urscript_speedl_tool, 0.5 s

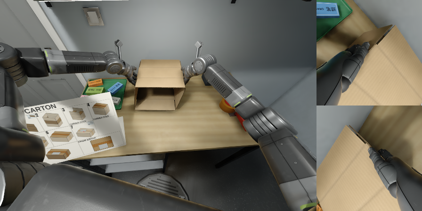R 74 425 558, -87 40 30, 50 72 49, 31, tips 57 103 74, 26 145 95, 5 154 102, -18 145 97, -40 122 85. L -71 425 561, 88 40 25, 48 -72 -51, 30, tips 55 -104 74, 27 -143 97, 4 -154 101, -18 -146 96, -40 -123 86. Base. Head 14 52. Camera 644, 0 79 62, 100 0 0

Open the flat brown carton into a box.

speedl(in_tool([-0.039, 0.059, -0.173, -0.10, 0.12, 0.06]), a=5) # right
rq_move(213) # right
set_thumb([-0.003, 0.001, -0.001]) # right
set_index([0.004, 0.002, -0.001]) # right
set_middle([0.000, 0.000, 0.000]) # right
set_ring([0.000, 0.000, 0.000]) # right
set_little([0.000, 0.000, 0.002]) # right
speedl(in_tool([-0.022, 0.101, 0.154, -0.11, -0.12, 0.08]), a=5) # left
rq_move(179) # left
set_thumb([0.000, 0.000, 0.000]) # left
set_index([0.000, 0.000, 0.000]) # left
set_middle([0.001, -0.002, 0.000]) # left
set_ring([0.000, 0.001, 0.002]) # left
set_little([0.001, -0.002, -0.004]) # left
set_base([0.000, 0.000, 0.000])
set_head([0.00, 0.00])
